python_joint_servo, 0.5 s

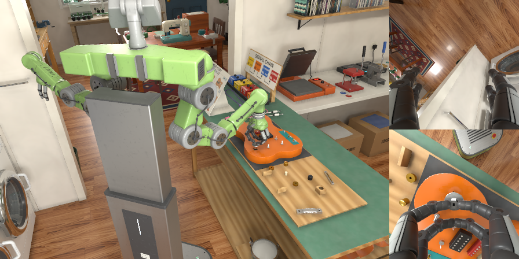R joints 30 -25 75 62 120 145 23, 404 -394 93, -2 -4 -100, 36 93 -4, 9, tips 19 -12 131, 18 12 130, -18 6 131, -18 -5 131. L joints 77 37 48 38 162 123 62, 332 791 305, 49 23 -84, -87 19 -45, 126, tips 18 74 147, 18 -74 147, -18 -74 147, -18 74 147. Torso joints 792. Base. Camera -885 -552 966, 79 31 -52, 33 -94 -5
right.servo_j([0.526, -0.441, 1.311, 1.077, 2.094, 2.529, 0.395])
right.gripper.move(0.009)
right.move_thumb(0.019, -0.012, 0.131)
right.move_index(0.018, 0.012, 0.130)
right.move_middle(-0.018, 0.006, 0.131)
right.move_ring(-0.018, -0.005, 0.131)
left.servo_j([1.337, 0.646, 0.832, 0.659, 2.836, 2.154, 1.085])
left.gripper.move(0.126)
left.move_thumb(0.018, 0.074, 0.147)
left.move_index(0.018, -0.074, 0.147)
left.move_middle(-0.018, -0.074, 0.147)
left.move_ring(-0.018, 0.074, 0.147)
torso.move(0.792)
base.move(0.000, 0.000, 0.000)

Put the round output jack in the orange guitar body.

right.servo_j([0.513, -0.433, 1.256, 1.107, 2.111, 2.484, 0.445])
right.gripper.move(0.000)
right.move_thumb(0.019, -0.004, 0.126)
right.move_index(0.018, 0.000, 0.123)
right.move_middle(-0.018, -0.008, 0.122)
right.move_ring(-0.018, 0.009, 0.122)
